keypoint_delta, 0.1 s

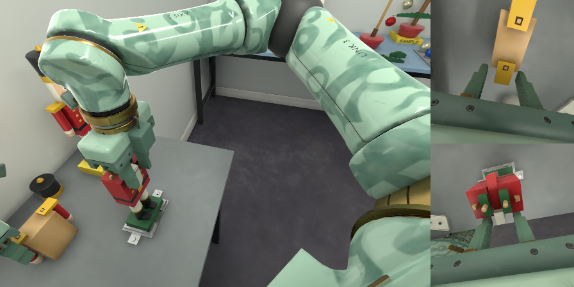R -140 308 222, 0 100 -2, 24 2 97, 35. L -367 405 115, 0 100 -1, 97 0 -26, 47. Base. Camera 499, 0 72 69, 100 0 0

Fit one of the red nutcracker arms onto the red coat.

R499460513501499499501499499 L502500501462500509533500489 B500500500
